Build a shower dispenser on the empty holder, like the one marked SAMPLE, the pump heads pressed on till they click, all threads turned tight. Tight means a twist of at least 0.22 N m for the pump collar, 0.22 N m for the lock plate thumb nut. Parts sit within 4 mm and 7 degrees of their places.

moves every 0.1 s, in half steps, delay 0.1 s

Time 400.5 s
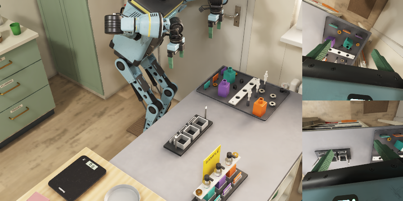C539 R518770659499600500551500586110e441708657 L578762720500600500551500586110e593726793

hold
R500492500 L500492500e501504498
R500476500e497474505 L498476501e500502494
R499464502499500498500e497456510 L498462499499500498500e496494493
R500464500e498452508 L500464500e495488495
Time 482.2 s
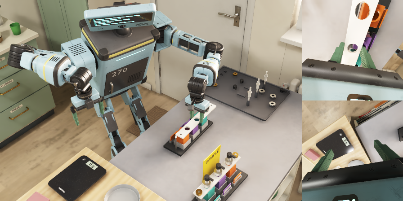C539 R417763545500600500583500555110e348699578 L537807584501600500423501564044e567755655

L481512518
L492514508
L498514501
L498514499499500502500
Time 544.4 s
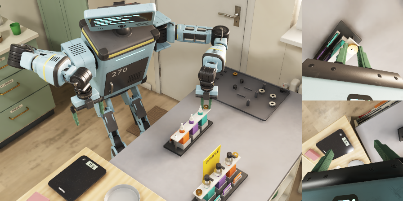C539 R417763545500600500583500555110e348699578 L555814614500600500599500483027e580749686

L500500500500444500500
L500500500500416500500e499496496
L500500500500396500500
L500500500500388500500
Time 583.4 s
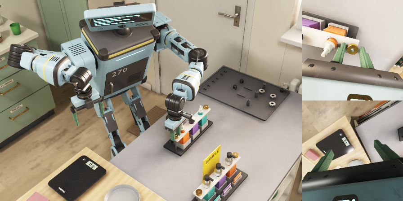C539 R417763545500600500583500555110e348699578 L512814561500600498449499414037e544750631

L500500500499382502500
L500500500499382502500
L500500500501388502500
L500500500502406501500
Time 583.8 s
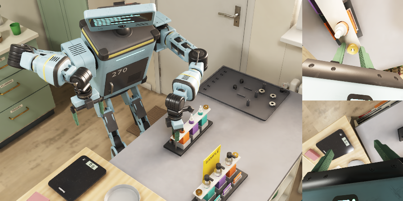C539 R417763545500600500583500555110e348699578 L512814561500600498543499410037e544751631

L500500500500434500464
L500500500500486500500
L500500500500538500500
L500500500501578498500
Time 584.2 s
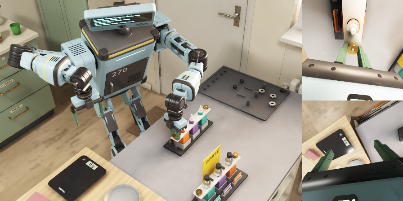C539 R417763545500600500583500555110e348699578 L512814561500600498555499417027e544751631

L500500500501602498500
L500500500501610498500
L500500500498610499500e502492501
L500500500499610498500
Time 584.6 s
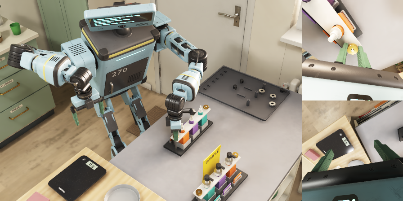C539 R417763545500600500583500555110e348699578 L512814561500600499480499402027e544750631

L500500500499610498500
L500500500500610500500
L500500500500610500500
L500500500499610498500
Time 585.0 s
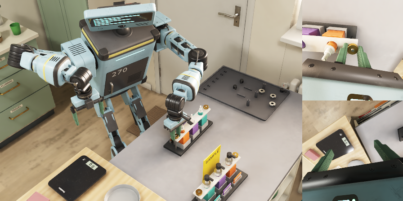C539 R417763545500600500583500555110e348699578 L512814561500600499414499449027e544750631

L500500500499610498500
L500500500499610498500
L500500500501610498500
L500500500501612498500
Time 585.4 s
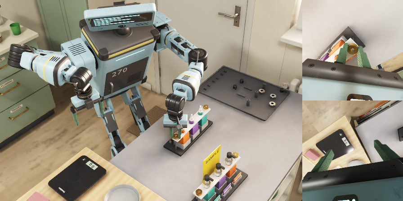C539 R417763545500600500583500555110e348699578 L512814561500600499404500528027e544750631

L500500500499612498500
L500500500499612498500
L500500500501612498500
L500500500500612500500
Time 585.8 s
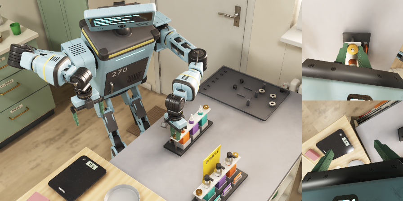C539 R417763545500600500583500555110e348699578 L512814561500600499456501590028e544750631

L500500500498612499500
L500500500499612498500
L500500500499610498500
L500500500499612498500
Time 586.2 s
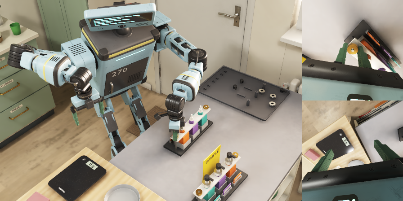C539 R417763545500600500583500555110e348699578 L512814561500600499537501593028e544751631

L500500500498612499500
L500500500500612500500
L500500500500608500500
L500500500498590499500
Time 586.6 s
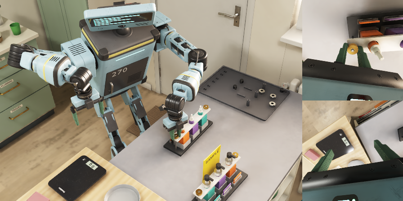C539 R417763545500600500583500555110e348699578 L512814561500600499593500536028e544751631

L500500500498568499500
L500500500500538500500
hold
L500500500500502500500
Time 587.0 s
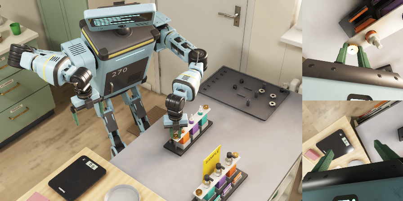C539 R417763545500600500583500555110e348699578 L512814561500600499600500505027e544751631

hold
L500500500500504500500
L500500500500518500500
L500500500500534500500
L500500500501542498500
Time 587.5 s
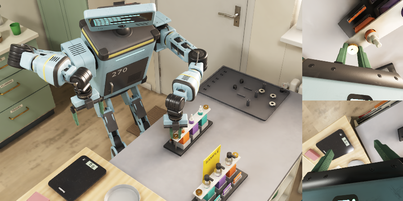C539 R417763545500600500583500555110e348699578 L512814561500600499600500493027e544751631

L500500500499542498500
L500500500498526499500
hold
hold
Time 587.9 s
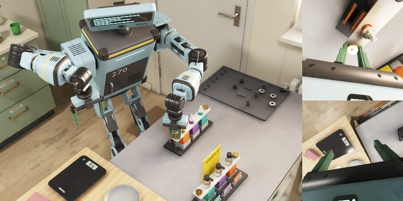C539 R417763545500600500583500555110e348699578 L512814561500600498597499474027e544751631

L500500500502502501510
L500500500502502501509
L500500500500500500500
hold
hold
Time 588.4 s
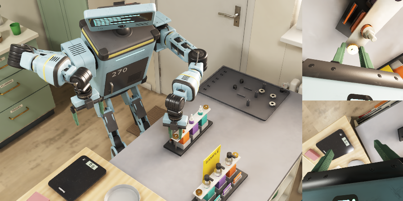C539 R417763545500600500583500555110e348699578 L512814561500600499596499473036e544751631

hold
L500486500
L502474501500498500500
L510468501500482500500e507474504
L522470502500460500504
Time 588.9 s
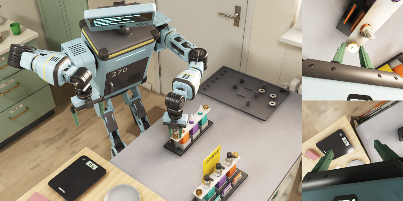C539 R417763545500600500583500555110e348699578 L512811561500600499597499476036e545748632

L538474504500434500500
L550482507499416502500
L556490509499406502500
L558496509501402502500
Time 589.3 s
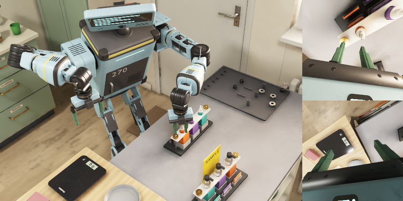C539 R417763545500600500583500555110e348699578 L521806562500600498596500528040e550745635

L556500509501402502500
L554500508499402502500
L551500511500402500500
L547500517502402501500
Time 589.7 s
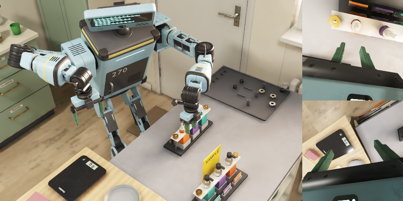C539 R417763545500600500583500555110e348699578 L533805564500600498552501586040e555745639

L542500520501402502500
L540500521499402502500
L536500522500402500500e522490525
L533500525500402500500
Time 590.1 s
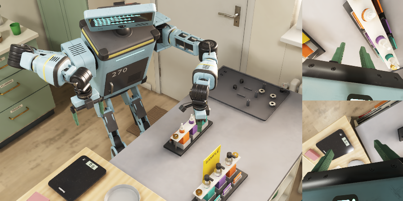C539 R417763545500600500583500555110e348699578 L542805569500600499480501598040e560744645

L530498529500402500500
L527500530499402502500
L524500533499402502500
L522500535501402502500
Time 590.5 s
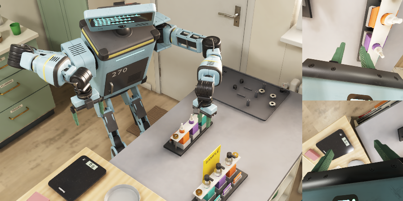C539 R417763545500600500583500555110e348699578 L548805574500600499425501566040e564744650

L519498536501402502500
L516500540500402500500
L516500541500402500500e523490539
L513500543501402502500e519488536
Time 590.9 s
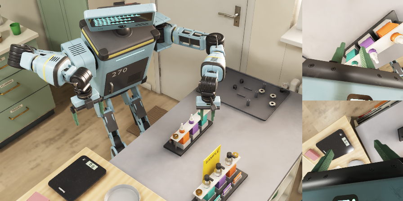C539 R417763545500600500583500555110e348699578 L553805583500600498401500489040e571743660

L508500546501402502500
L508500548501400502500
L506500549499400502500
L504498549500402500500
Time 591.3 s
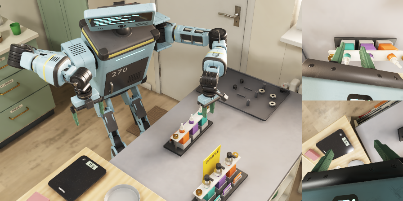C539 R417763545500600500583500555110e348699578 L555805593500600498435499424040e575742670

L501500550502402501500
L501500552501402502500e513492543
L501500552501406502500
L497498549499412502500
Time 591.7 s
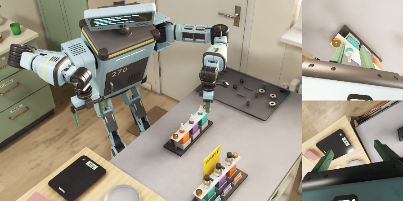C539 R417763545500600500583500555110e348699578 L555805603500600498494498400040e578741677

L495500540499430502500
L499500529502450501500
L499500518502466501500
L499500512500478500500
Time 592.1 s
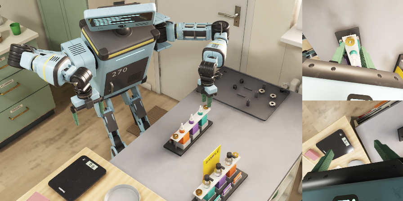C539 R417763545500600500583500555110e348699578 L555805612501600499548498412040e580741686

L498500508500486500500
L498500506502492501500
hold
hold
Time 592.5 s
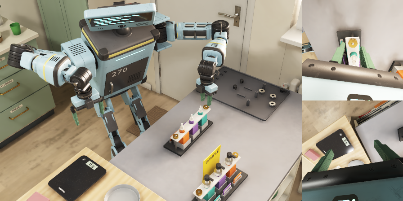C539 R417763545500600500583500555110e348699578 L554805614501600499556499417040e580741687

L500500500500500500500
hold
L500502500
L501510498
L501518498
L501528498e501504498
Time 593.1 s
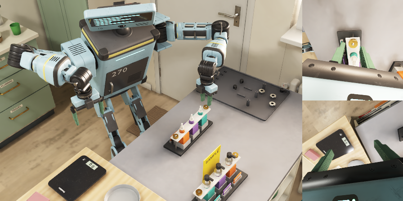C539 R417763545500600500583500555110e348699578 L554806614501600499557499418040e580742686

L501534498
L501530498
L500522500
L500512500
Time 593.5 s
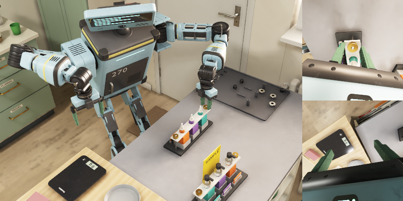C539 R417763545500600500583500555110e348699578 L555813613501600499557499418040e580744685

hold
L500500500
hold
L500500500500504500460
L500500500500526500500
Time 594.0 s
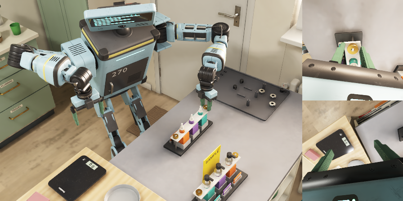C539 R417763545500600500583500555110e348699578 L555814614501600499557499418040e580744685

L500500500500552500500
L502500501500578500500
L502500501500598500500e500494500
L500500500501608498500
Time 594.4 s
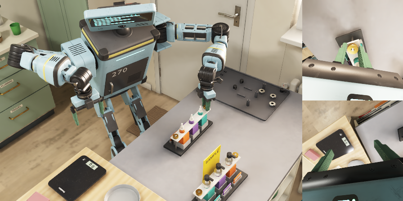C539 R417763545500600500583500555110e348699578 L555814613500600499514499401027e580744685

L500500500501610498500
L500500500500610500500
L500500500500610500500e500496500
L500500500500610500500
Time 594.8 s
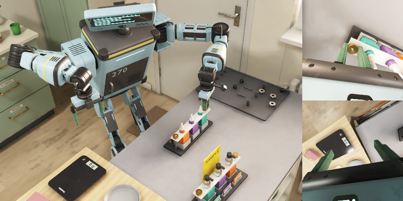C539 R417763545500600500583500555110e348699578 L555814613500600499437499423027e580744685

L500500500500610500500
L500500500501612498500e500496500
L500500500499612498500
L500500500498612499500
